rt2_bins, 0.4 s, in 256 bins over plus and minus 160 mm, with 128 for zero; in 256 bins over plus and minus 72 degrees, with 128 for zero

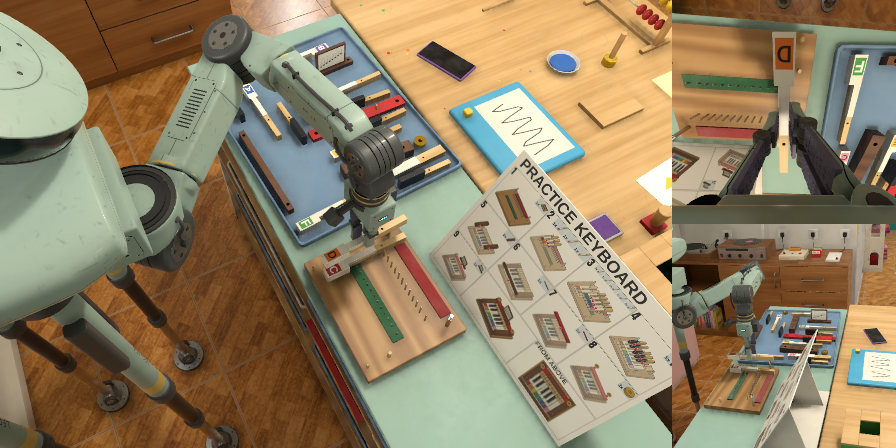R 574 -122 118, 0 1 -100, -6 100 1, 12. Base. Camera 293 -545 1012, 23 45 -86, 89 -46 0

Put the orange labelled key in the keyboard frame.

0 129 107 104 128 128 123 255 128 128 128
